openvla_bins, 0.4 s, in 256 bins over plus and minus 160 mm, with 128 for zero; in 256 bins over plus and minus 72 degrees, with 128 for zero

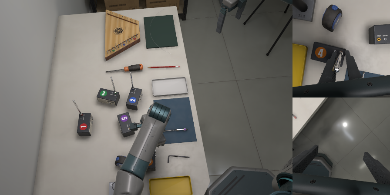R 399 -361 1253, 4 51 86, 77 -57 30, 128. L 1 207 1103, -17 57 80, -39 -78 48, 23. Camera 1126, -4 -51 -86

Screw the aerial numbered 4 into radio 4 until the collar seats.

128 128 128 128 128 128 255 124 126 129 124 82 50 45
